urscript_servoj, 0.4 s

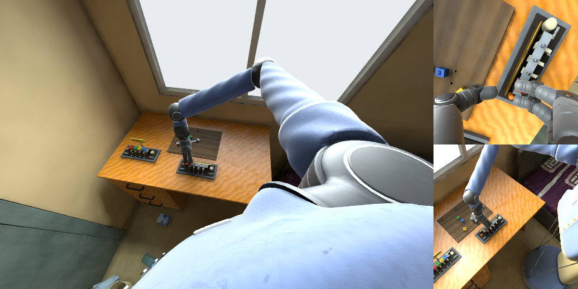R joints 79 34 -107 105 -69 -15 -1, 665 -138 848, 0 0 -100, -94 33 0, 28, tips 0 -26 158, 15 25 160, -15 25 160. Torso joints 858. Base. Head -30 53. Camera 122 -43 1666, 52 -30 -80, -50 -87 0
servoj([1.3807, 0.5910, -1.8736, 1.8274, -1.2093, -0.2559, -0.0167])
rq_move(208)
set_thumb([0.000, -0.026, 0.158])
set_index([0.015, 0.025, 0.160])
set_middle([-0.015, 0.025, 0.160])
set_torso([0.858])
set_base([0.000, 0.000, 0.0000])
set_head([-0.5195, 0.9196])

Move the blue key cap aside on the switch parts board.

servoj([1.4244, 0.5679, -1.9336, 1.6631, -1.1431, -0.1657, -0.6898])
rq_move(206)
set_thumb([0.000, -0.027, 0.159])
set_base([0.000, 0.000, -0.0001])
